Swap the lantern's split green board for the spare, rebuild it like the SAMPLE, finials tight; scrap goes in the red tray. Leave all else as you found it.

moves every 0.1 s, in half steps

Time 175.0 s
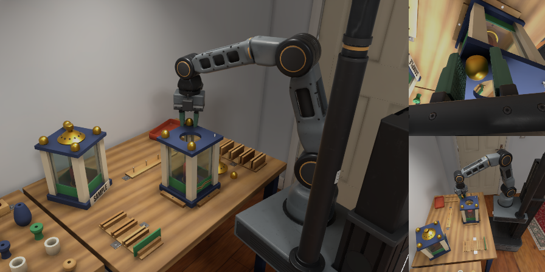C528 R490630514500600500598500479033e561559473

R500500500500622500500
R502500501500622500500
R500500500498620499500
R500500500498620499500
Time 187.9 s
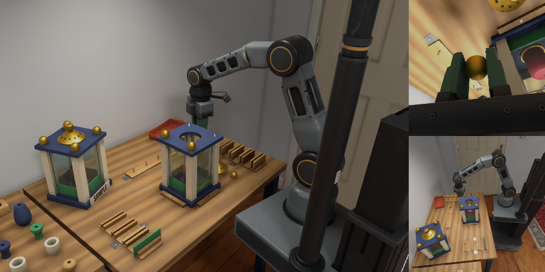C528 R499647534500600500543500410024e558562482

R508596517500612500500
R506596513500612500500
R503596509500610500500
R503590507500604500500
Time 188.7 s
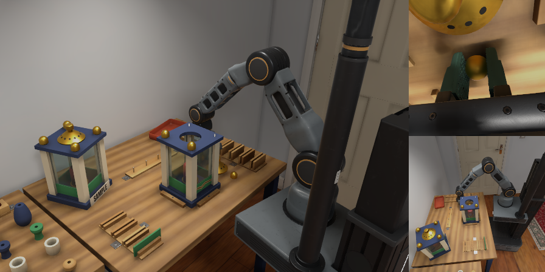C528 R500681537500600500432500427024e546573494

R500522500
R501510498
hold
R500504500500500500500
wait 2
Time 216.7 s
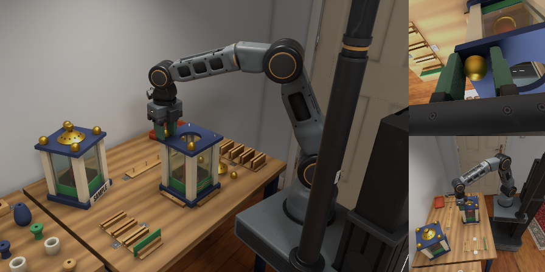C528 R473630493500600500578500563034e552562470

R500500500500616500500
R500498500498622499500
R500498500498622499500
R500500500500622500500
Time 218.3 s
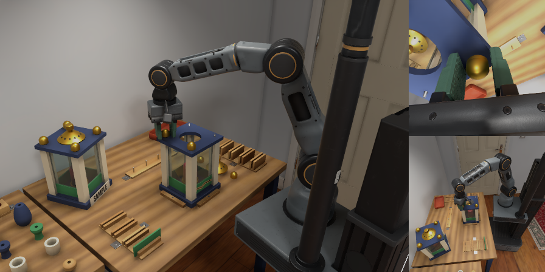C528 R473630493500600500403500474034e552562469

R500500500498622499500
R500500500498622499500
R500500500500622500500
R502500501500620500500
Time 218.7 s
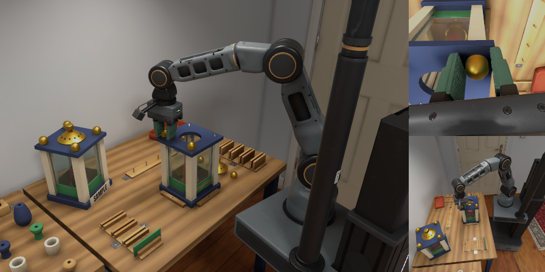C528 R473630493500600500420500560034e552562469

R502500501498622499500
R500500500498614499467
R500500500500572500500
hold
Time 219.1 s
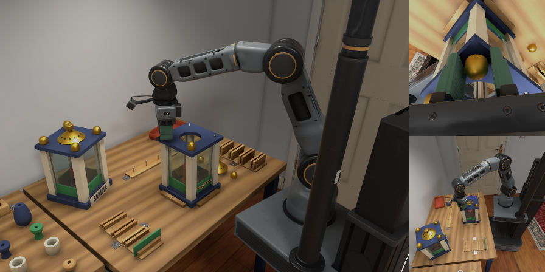C528 R473630493500600500482500598033e552562470

R500500500500504500500
hold
hold
R500498500500492500500
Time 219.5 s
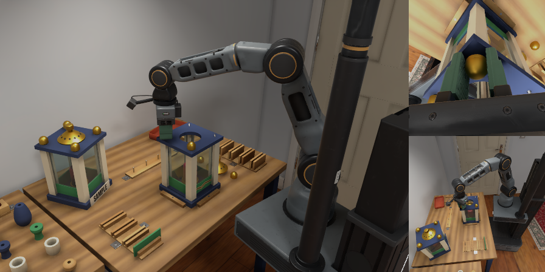C528 R473630493500600500484500599025e552562469

R500498500500450500500
R500498500500404500500
R500498500500382500500
R500498500502380501500
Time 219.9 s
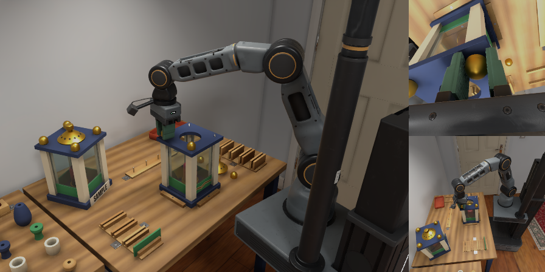C528 R473630494500600500432500574025e552562470

R500498500502380501500
R501498498501378503500
R501498498499378502500
R502498501502378501500
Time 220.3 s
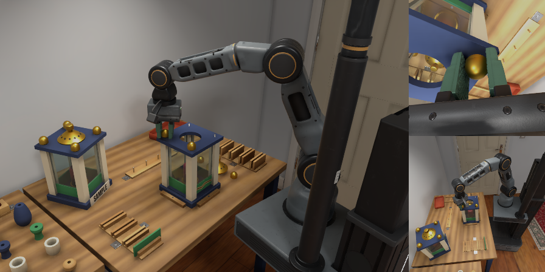C528 R473630493500600500400500494025e552562470

R502500501502378501500
R502498501500378500500
R503498499500378500500
R504500500500378500500
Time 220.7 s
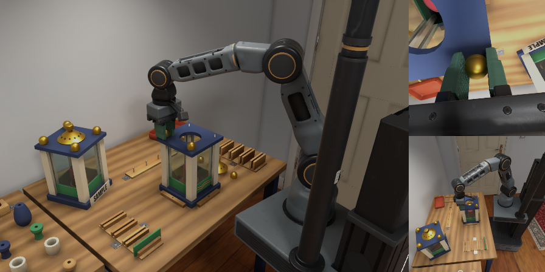C528 R472630493500600500443500418025e552562469

R503500502500378500500
R503500502502380501500
R503500502502380501500
R503500502502378501500
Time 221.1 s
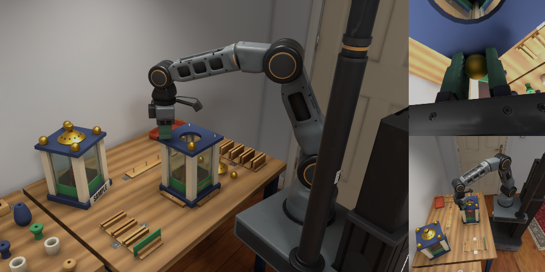C528 R472630493499600500528500404025e552562469

R503500502502378501500
R503500502502378501500
R502500504502380501500
R502500504503380499500
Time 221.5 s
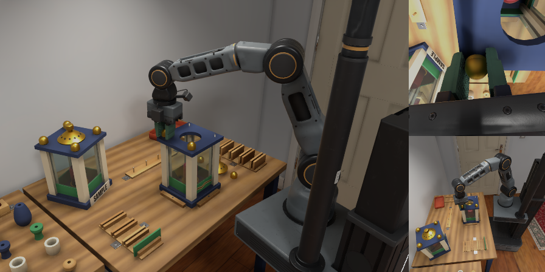C528 R473630493499600500593500462025e552562469

R502498504503378499500
R501496503502378501500
R501496503502380501500
R501496503502388501500
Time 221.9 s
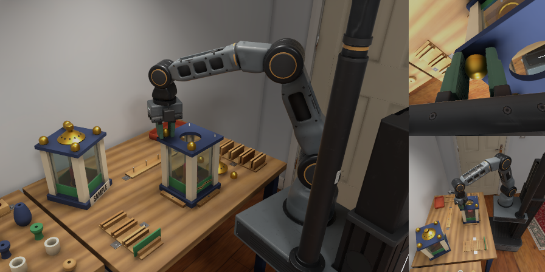C528 R473630493500600500587500549025e552562469

R501498503500428500500
R501498503500472500500
hold
hold
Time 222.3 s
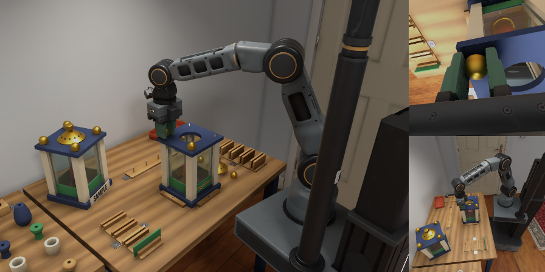C528 R473629493500600500567500574025e552562469

R497478501500514500500
R491460496500532500500
R470464480500562500500
R450486463500592500500
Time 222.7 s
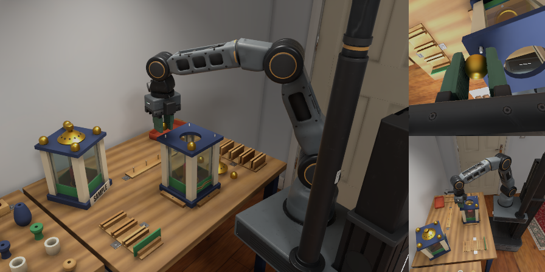C528 R470623492500600500583500556025e551562469

R438512455498608499500
R438530455498614499500
R444546461500616500500
R449556465500618500500
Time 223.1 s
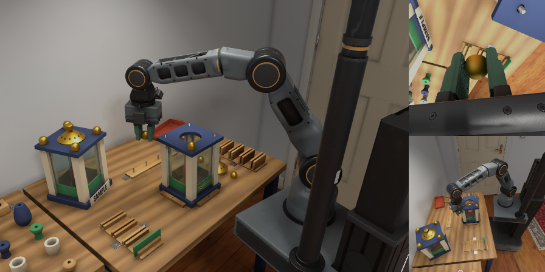C528 R457629483500600501597500477025e540568468

R457562467499618502500
R461568472499616502500
R469574478498616499500
R473578483498618499500
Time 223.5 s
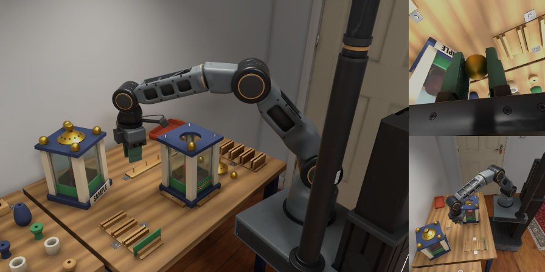C528 R449643477500600500546500411025e531575466

R479580484500618500500
R483580486500616500500
R487582491500616500500
R490582493500616500500
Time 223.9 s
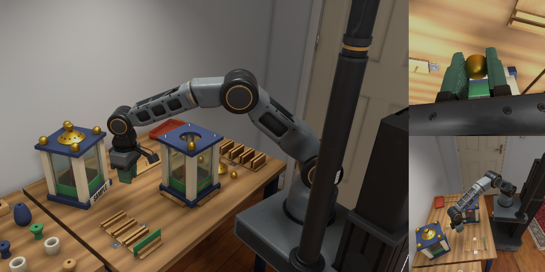C528 R445661474500600500463500407025e524582466

R496580495500610500500
R497574498499600502500
R498564499499568502500
R500552500500536500500
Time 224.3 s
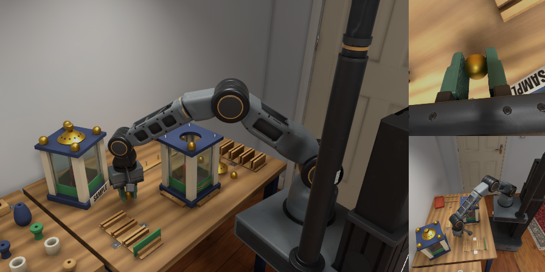C528 R444677473500600500412500453025e519589466

R502536501500514500500
R502524501
R500512500
hold
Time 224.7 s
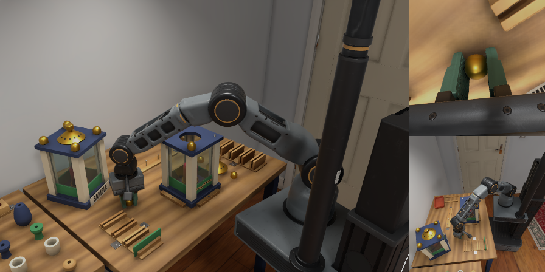C528 R444682473500600500409500458025e518591466

hold
R500502500
R500502500500500500516
hold
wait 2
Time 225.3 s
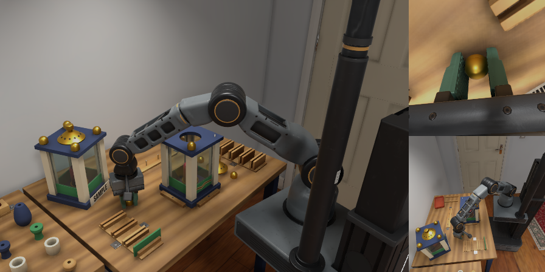C528 R444682473500600500409500458031e518591466

hold
R500498500
R500494500
R500468500500504500500
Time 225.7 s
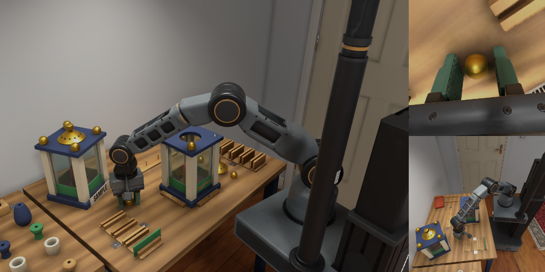C528 R444681473500600500409500459041e518591466

R503436499500512500500
R513408501500534500500
R525396502498556499500
R539390502498568499500
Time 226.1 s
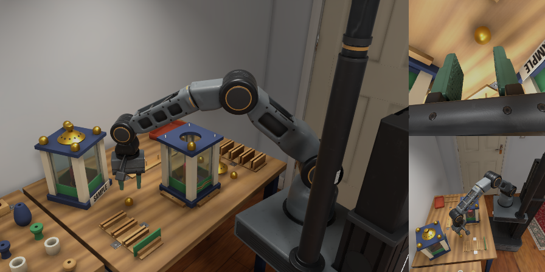C528 R447662473500600500401500487041e524582466

R553394503500572500500
R563398502500572500500
R569402504498572499500
R575406506499572497500
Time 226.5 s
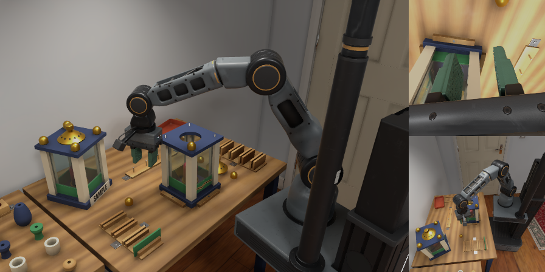C528 R461640474499600500408499540041e540568465

R582412506499572497500
R587416506499572497500
R591422507499572497500
R594438506501568498500
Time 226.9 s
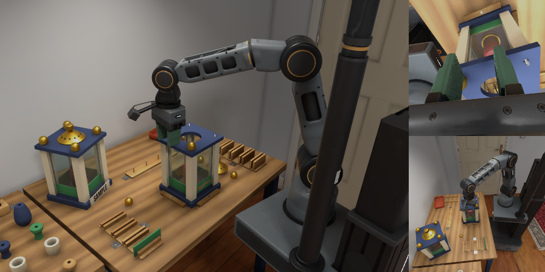C528 R479623475499600500441500581041e560558463

R592458505500564500500
R569490504498552499500
R541518503499538497500
R518522502499520497500
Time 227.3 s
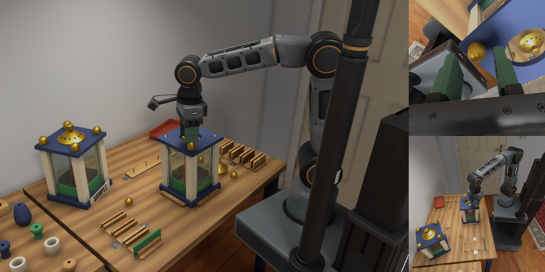C528 R492622475500600500471500596041e574555462

hold
hold
hold
R504520500
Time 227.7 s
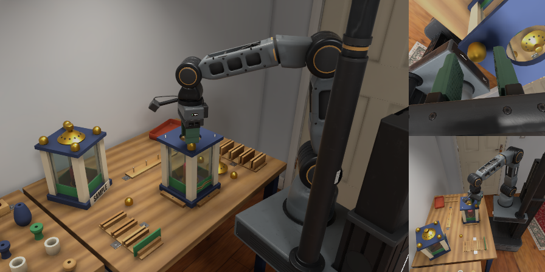C528 R493623475500600500472500596041e574555462

R509540501
R506542502
R502532501502500501460
R500518500
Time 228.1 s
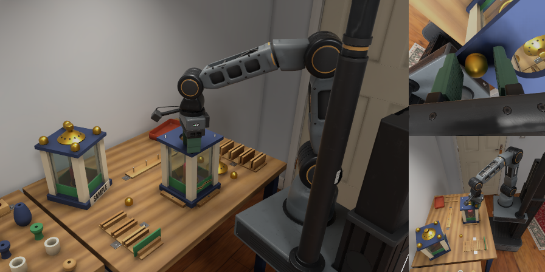C528 R494631476500600500472500596041e574555462

hold
R500500500
hold
hold
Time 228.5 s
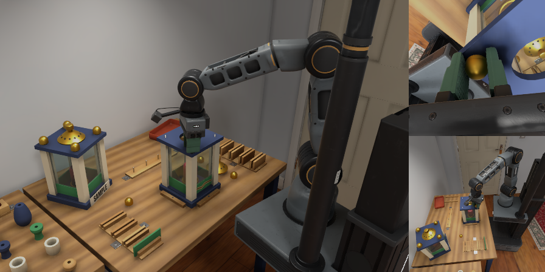C528 R494631475499600500472500596025e574555462

R500500500500492500500
R499500502500450500500
R499500502500406500500
R500500500500384500500
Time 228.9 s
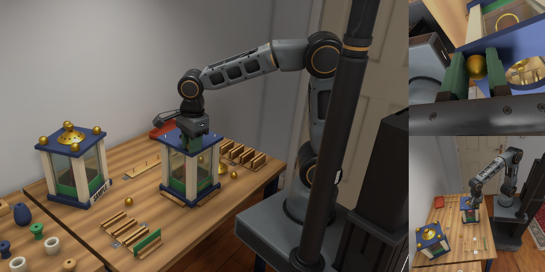C528 R494631475500600500432500574025e573555462

R500500500502378501500
R500500500502378501500
R500500500502378501500
R500500500502378501500
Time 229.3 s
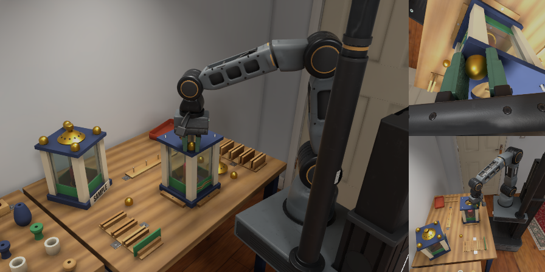C528 R494631475500600500400500493025e573555462

R502500501502378501500
R502500501500378500500
R502500501500378500500
R502500501499380502500
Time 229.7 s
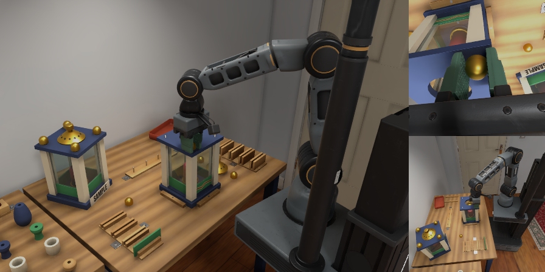C528 R493631475500600500444500417025e573555462

R502500501499380502500
R502500501502378501500
R502500501502378501500
R502500501500378500500
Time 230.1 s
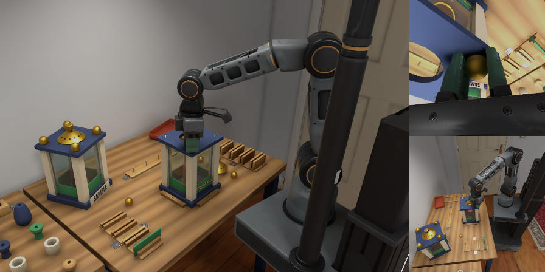C528 R493631475500600500529500404025e573555462

R502500501500378500500
R502500501502378501500
R501500503502380501500
R501500503502380501500
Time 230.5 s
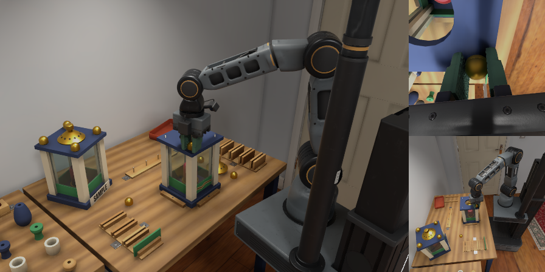C528 R494631475500600500593500462025e573555462

R501500503502378501500
R501500503502378501500
R501500503501378503500
R501500503501378503500
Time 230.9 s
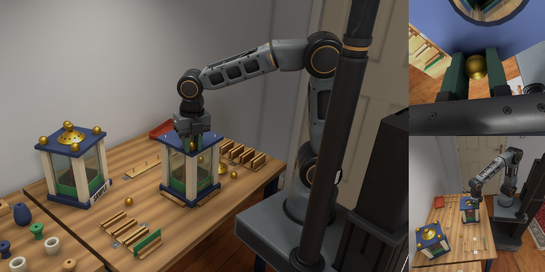C528 R494631475500600500587500549025e573555462

R501500503501388503500
R501500503502430501500
R499500502500472500500
hold
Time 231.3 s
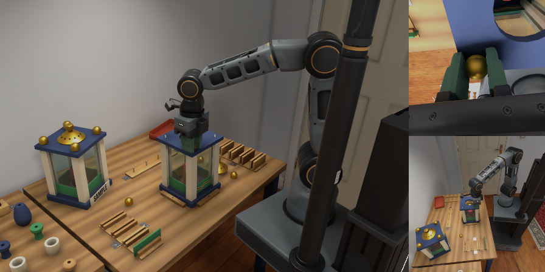C528 R494631475500600500558500582025e573555462

hold
R499500502500502500510
R501500503500502500508
hold
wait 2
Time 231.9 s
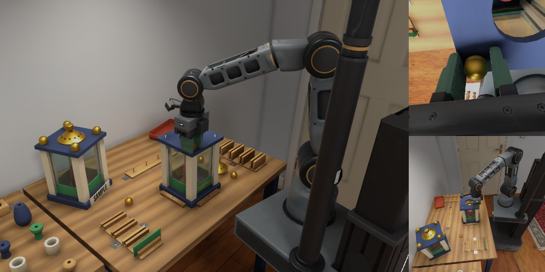C528 R494631476500600500558500581033e573555462

hold
R498500499500508500500
R500500500500550500500
R500500500500596500500
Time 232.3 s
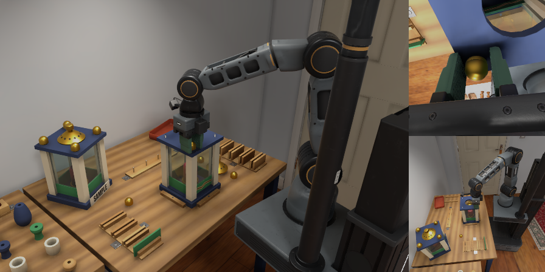C528 R494631476500600500576500564033e573555462

R500500500500618500500
R500500500500620500500
R500500500500620500500
R500498500500622500500
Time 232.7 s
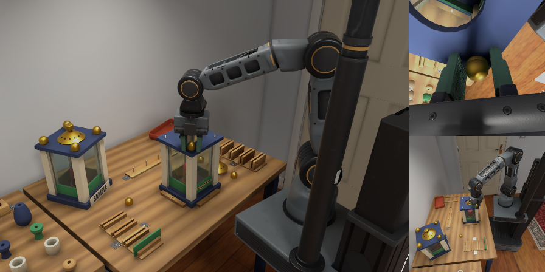C528 R494631476500600501598500481033e573555462

R500500500498622499500
R500500500498622499500
R500500500500622500500
R500500500500620500500
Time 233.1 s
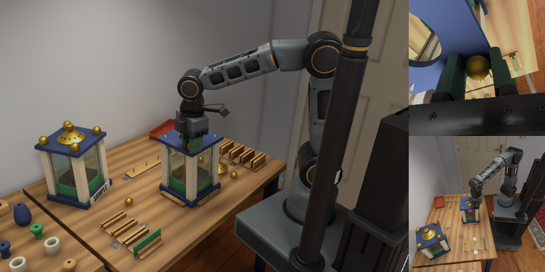C528 R494631476500600501547501411033e573555462

R500500500498620499500
R500500500498622499500
R500500500500622500500
R500500500500622500500
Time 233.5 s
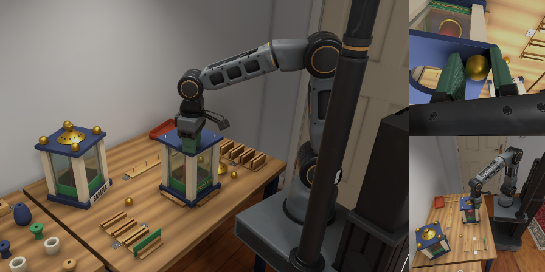C528 R494631476500600501460500408033e573555462

R500500500498620499500
R500500500498620499500
R500500500500622500500
R502500501500622500500
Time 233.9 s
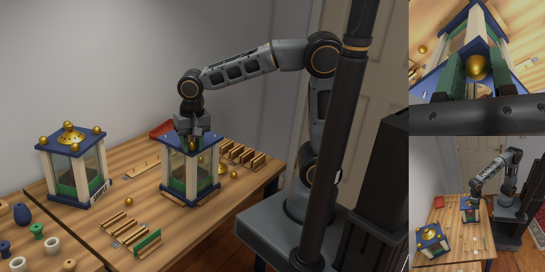C528 R494631476500600500403500474033e573555462

R500500500500620500500
R500498500498622499500
R500500500498622499500
R500500500500622500500
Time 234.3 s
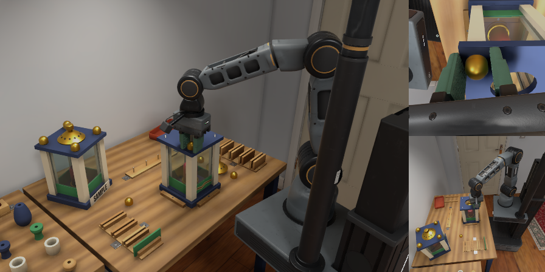C528 R494631476500600500419500559033e573555462

R500500500500620500500
R500500500500612500467
R502500501500572500500
R500500500
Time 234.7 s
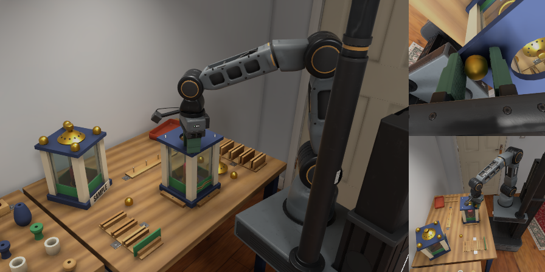C528 R494631476500600500472499596028e573555462

R500500500500504500500
hold
hold
R499500502500492500500
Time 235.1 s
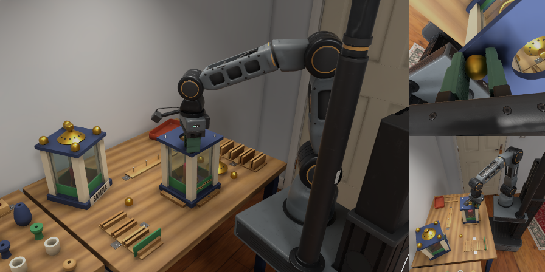C528 R494631475500600500472500596024e573555462

R499500502500450500500
R499500502500404500500
R500500500500382500500
R500500500500378500500
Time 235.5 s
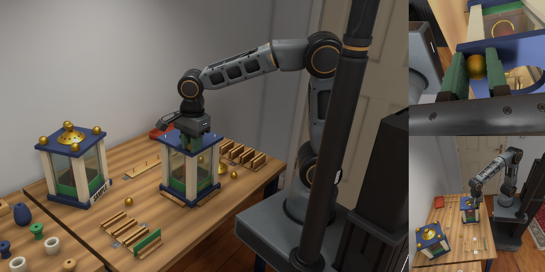C528 R494631476500600500417500556024e573555462

R500500500502378501500
R500500500502380501500
R500500500500380500500
R500500500500378500500
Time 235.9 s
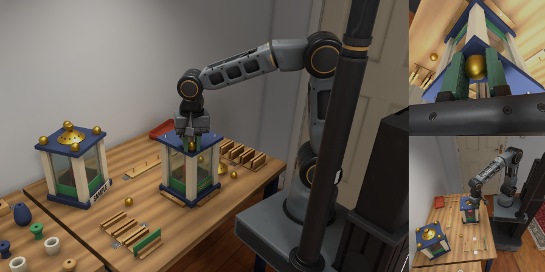C528 R493631476500600500404500471024e573555462

R500500500499378502500
R502500501499378502500
R502500501501378503500
R502500501502378501500
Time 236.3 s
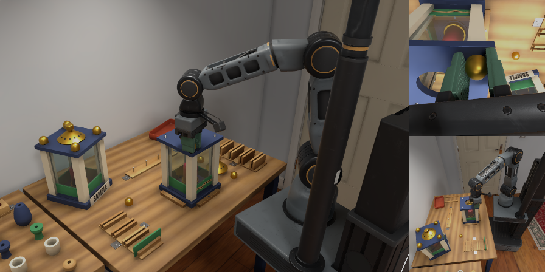C528 R493631475500600500463500407024e573555462

R502500501500380500500
R502500501500380500500
R502500501502378501500
R502500501502378501500
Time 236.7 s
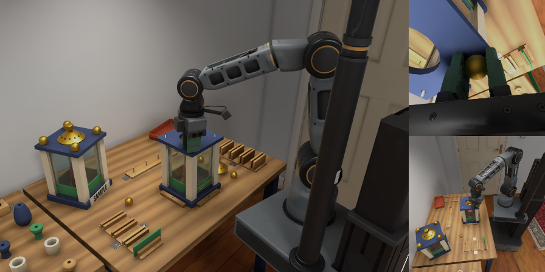C528 R493631475500600500550500413024e573555462

R502500501502378501500
R501500503502378501500
R501500503502378501500
R501500503502380501500
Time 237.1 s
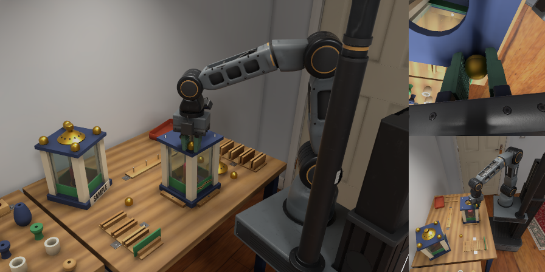C528 R494631475500600500599500484024e573555462

R501500503501380503500
R501500503501378503500
R501500503501378503500
R499500502501386503500
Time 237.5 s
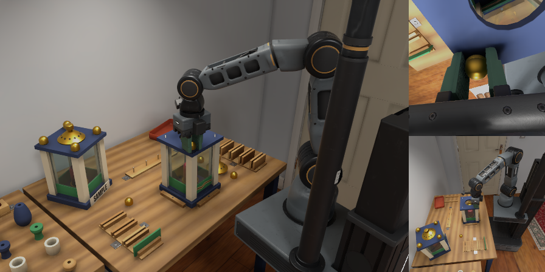C528 R494631475500600500574500567024e573555462

R499500502501428503500
hold
R499500502500496500500
hold
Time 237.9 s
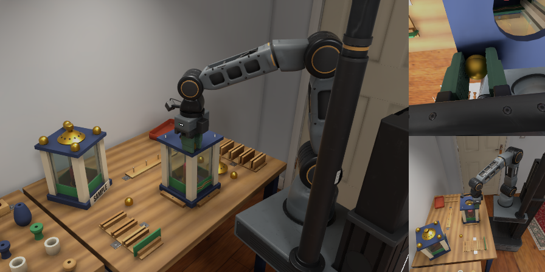C528 R494631475500600500558500581024e573555462

hold
R499500502500502500510
R499500502500502500509
hold
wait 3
